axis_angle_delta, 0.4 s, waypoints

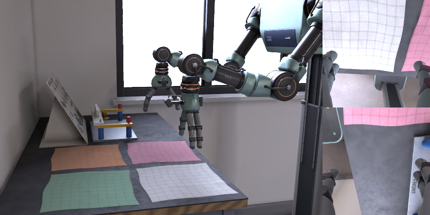R 562 -197 134, 0 0 -100, 100 -1 0, 126, tips 0 -74 146, 12 72 147, -12 72 147. L 566 237 121, 1 0 -100, 4 -100 0, 126, tips 0 73 146, 12 -72 147, -12 -72 147. Base. Camera 874 1247 426, -21 -96 -19, -98 21 1

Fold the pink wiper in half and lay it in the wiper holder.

right position: 0.4 1.2 -0.8; rotation: 1.00 0.05 -0.01 1.5; gripper: 9.5; thumb: 0.0 1.7 0.0; index: 0.0 -2.0 0.0; middle: 0.0 -2.0 0.0
left position: 0.4 -1.6 -0.6; rotation: -0.11 -0.13 -0.99 10.9; gripper: 9.6; thumb: 0.0 -1.6 -0.1; index: 0.0 1.9 -0.1; middle: 0.0 2.0 -0.1
base: 0.0 0.0 0.0
